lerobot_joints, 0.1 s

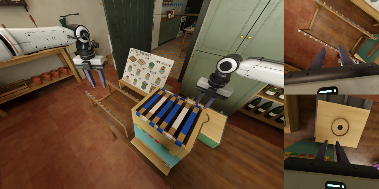R joints 94 57 -98 95 93 -85 -102, 480 -319 229, -1 1 -100, -64 -76 0, 31. L joints 108 30 -113 62 -70 85 27, 590 250 302, 0 0 -100, -3 -100 0, 50. Torso joints 375. Base. Camera 152 0 648, 72 0 -69, 0 -100 0
{"right_j1.pos": 94.5, "right_j2.pos": 56.9, "right_j3.pos": -98.3, "right_j4.pos": 95.4, "right_j5.pos": 92.8, "right_j6.pos": -85.4, "right_j7.pos": -101.8, "right_grip.pos": 24, "left_j1.pos": 107.6, "left_j2.pos": 29.5, "left_j3.pos": -112.5, "left_j4.pos": 62.1, "left_j5.pos": -70.2, "left_j6.pos": 85.5, "left_j7.pos": 26.9, "left_grip.pos": 39, "t1.pos": 375.3, "forward.pos": 0.0, "left.pos": 0.0, "turn_left.pos": 0.0}

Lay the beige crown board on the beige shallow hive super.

{"right_j1.pos": 91.5, "right_j2.pos": 56.8, "right_j3.pos": -98.9, "right_j4.pos": 95.3, "right_j5.pos": 90.7, "right_j6.pos": -82.3, "right_j7.pos": -101.5, "right_grip.pos": 24, "left_j1.pos": 107.6, "left_j2.pos": 29.6, "left_j3.pos": -112.5, "left_j4.pos": 62.1, "left_j5.pos": -70.2, "left_j6.pos": 85.5, "left_j7.pos": 26.9, "left_grip.pos": 39, "t1.pos": 375.3, "forward.pos": 0.0, "left.pos": 0.0, "turn_left.pos": 0.0}
